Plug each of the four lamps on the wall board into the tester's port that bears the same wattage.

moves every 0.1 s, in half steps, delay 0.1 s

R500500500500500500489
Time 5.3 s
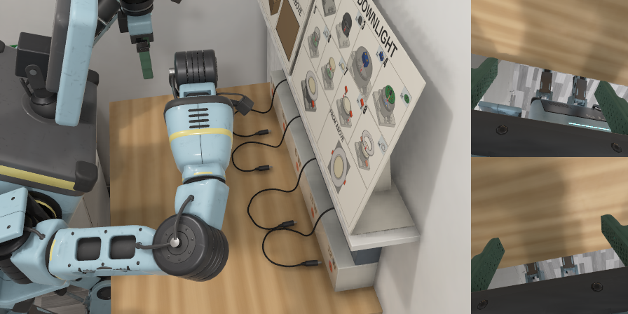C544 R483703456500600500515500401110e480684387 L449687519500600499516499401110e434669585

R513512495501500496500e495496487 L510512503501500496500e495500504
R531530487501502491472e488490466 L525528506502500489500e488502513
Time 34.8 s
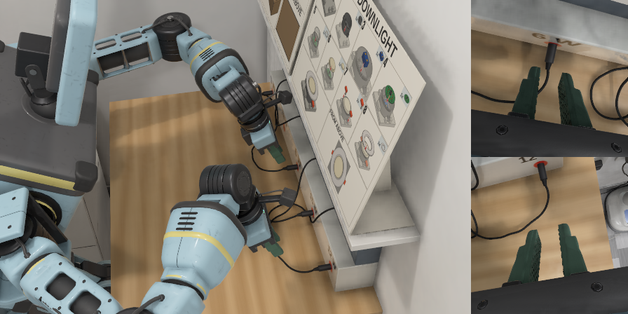C544 R517732422542591506515499401021e463694350 L519741500542590506516499401022e458696564

L433452490
L451466492
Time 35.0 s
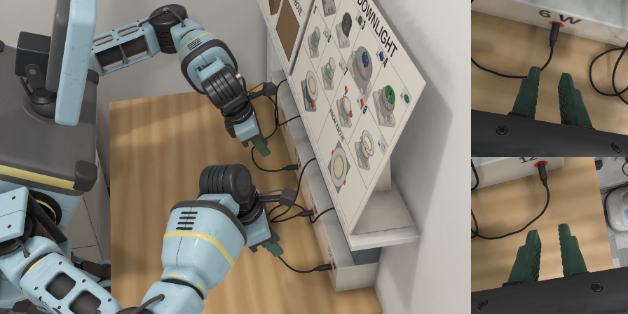C544 R517732422542591506515499401021e463693350 L512736499542591507516500401022e458694565

L475482496
L491496499
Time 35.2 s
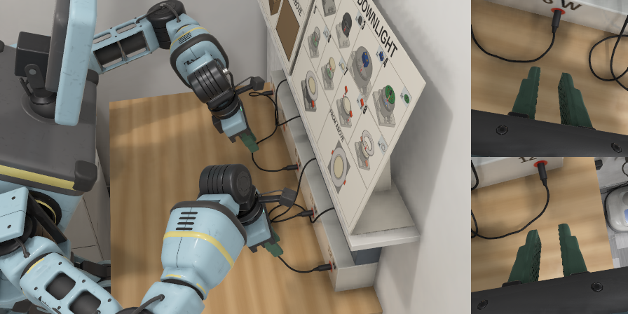C544 R517732422542591506515499401021e463693350 L507732498542591506516500401022e457692566

hold
hold
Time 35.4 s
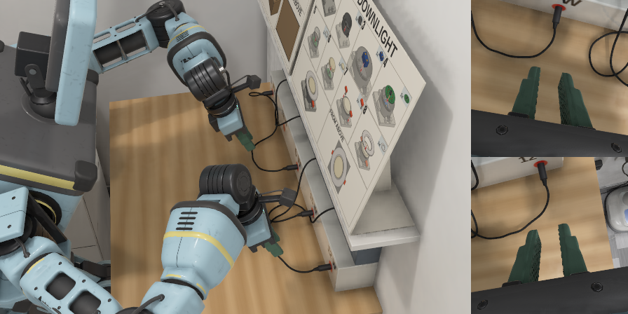C544 R517732422542591506515499401021e463693350 L505732498542591507516500401022e457692566

hold
hold
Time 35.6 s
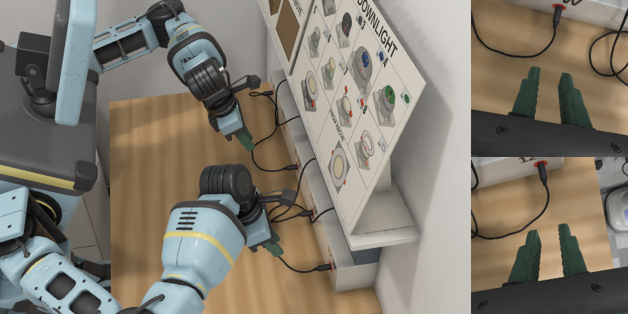C544 R517732422542591506515499401021e463693350 L505732498541591507516500401022e457692566

hold
hold
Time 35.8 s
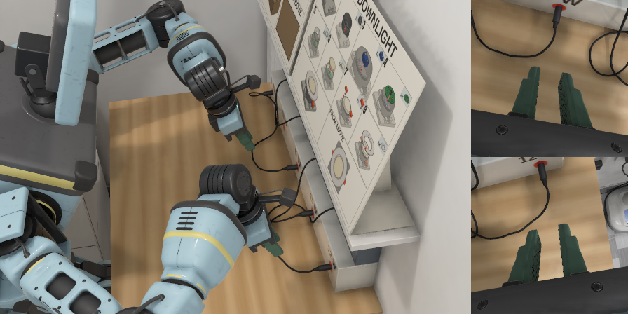C544 R517732422542591506515499401021e463693350 L505732498541591507516500401022e457692566

hold
hold
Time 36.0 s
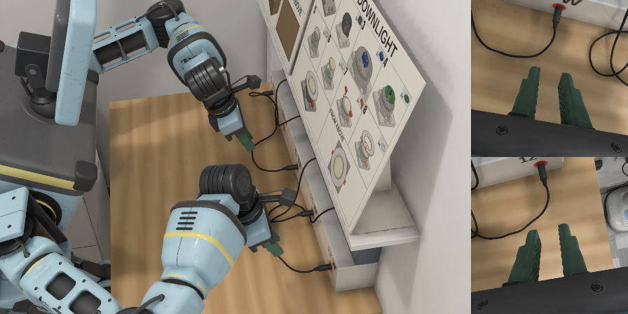C544 R517732422542591506515499401021e463693350 L505732498541591507516500401022e457692566

done
